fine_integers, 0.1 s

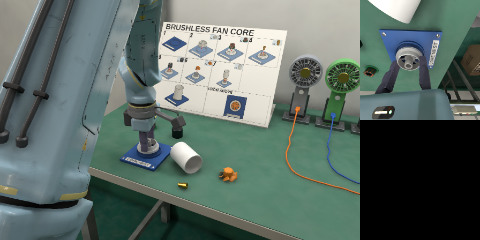R 523 149 40, 0 0 -100, -97 -25 0, 44. Camera 23 -191 421, 80 39 -46, 44 -90 0
52282,14893,4017,-24803,19241,-39,4400

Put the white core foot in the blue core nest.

52316,14832,3816,-24801,19241,-39,4199
